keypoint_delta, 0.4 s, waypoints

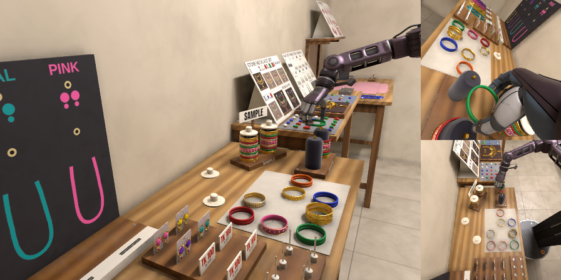R 354 294 1030, 0 100 0, -82 0 -58, 61, tips 13 3 105, 18 76 105, 3 76 105, -11 71 102, -23 73 92. Base. Camera 454, -1 32 95, 100 4 0

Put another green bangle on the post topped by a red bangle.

R535511532490500491514500508t501511500i499491500m500499500r500500500l500500500 B500500500
